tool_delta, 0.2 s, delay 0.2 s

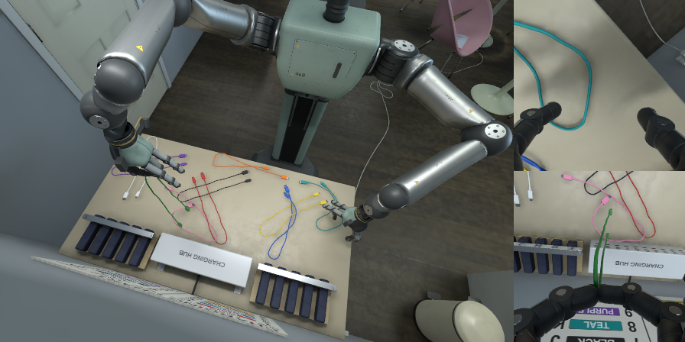R -274 590 289, 1 99 -11, 100 -2 -8, 0, tips 0 -10 129, 23 88 140, 0 5 132, -23 88 140. L 379 913 232, -11 99 -3, 43 2 -90, 73, tips 0 46 145, 23 -102 130, 0 -44 147, -23 -102 129. Base. Camera 966, 4 89 46, 100 -5 0

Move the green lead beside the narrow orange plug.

R504490535501499506500t500503498i500500500m500495497r500499500 L500500500500500500501t500500500i500499499m500500500r500500500 B500500500
